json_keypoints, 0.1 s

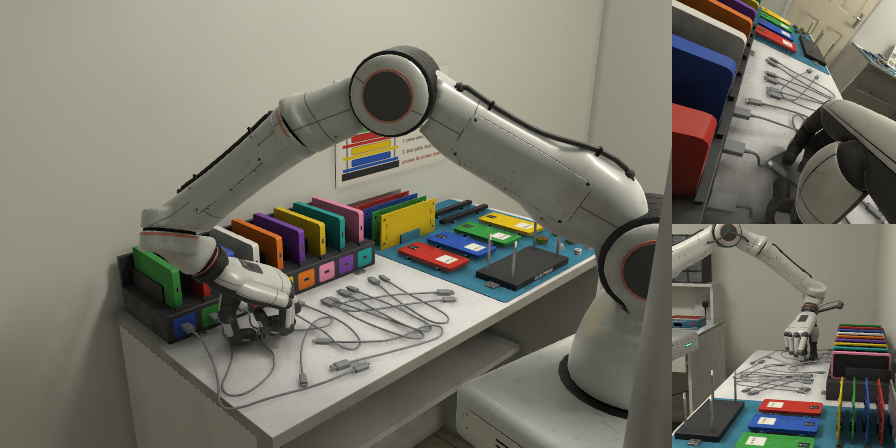R 598 255 -2, 11 -7 -99, -19 -98 5, 8, tips 24 46 155, 25 88 156, 9 61 105, -14 57 93, -30 55 85. Base. Camera -317 684 572, 79 -51 -34, -55 -84 -2
{"arm": {"points": [585.3, 264.1, 117.1, 600.5, 268.8, -2.7, 595.3, 241.4, -1.2], "thumb": [24.5, 45.5, 154.6], "index": [25.0, 88.1, 156.4], "middle": [8.8, 61.4, 104.6], "ring": [-14.3, 57.4, 92.6], "little": [-30.5, 55.1, 84.5]}, "base": [0.0, 0.0, 0.000]}

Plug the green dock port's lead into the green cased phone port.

{"arm": {"points": [585.5, 263.3, 114.0, 600.5, 266.8, -5.7, 595.5, 241.6, -4.3], "thumb": [24.3, 47.6, 154.6], "index": [25.0, 85.1, 156.4], "middle": [8.6, 61.4, 104.5], "ring": [-14.3, 57.4, 93.5], "little": [-30.3, 55.1, 84.8]}, "base": [-0.1, 0.0, 0.000]}
